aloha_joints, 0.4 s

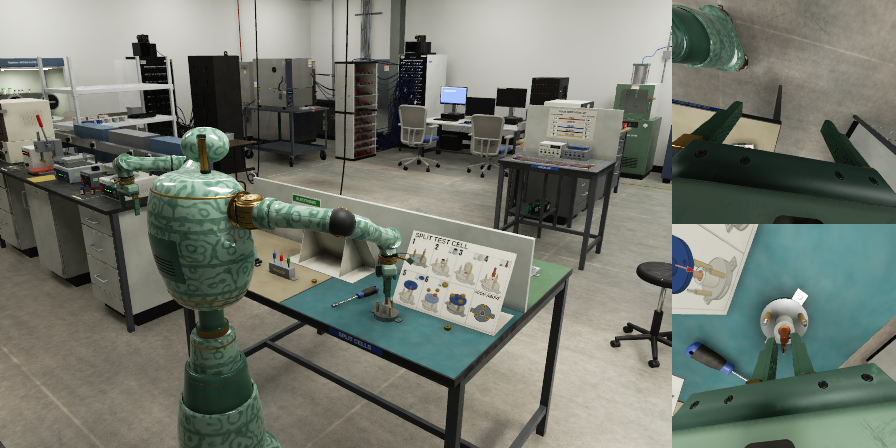R joints 98 74 -123 81 -105 74 -150, 408 -538 1000, 0 0 -100, -70 -71 1, 20. L joints 98 35 80 118 44 116 -12, 30 598 1187, 0 0 -100, 0 100 0, 110. Torso joints 461. Base. Camera -1017 -1528 1839, 72 62 -31, 65 -76 -1
[1.706, 0.611, 1.388, 2.056, 0.767, 2.027, -0.214, 1.00, 1.714, 1.285, -2.149, 1.422, -1.830, 1.299, -2.618, 0.18, 0.461, 0.000, 0.000, 0.000]

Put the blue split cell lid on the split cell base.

[1.706, 0.611, 1.388, 2.056, 0.767, 2.027, -0.214, 1.00, 1.820, 1.386, -2.132, 1.570, -1.947, 1.438, -2.452, 0.18, 0.461, 0.000, 0.000, 0.000]
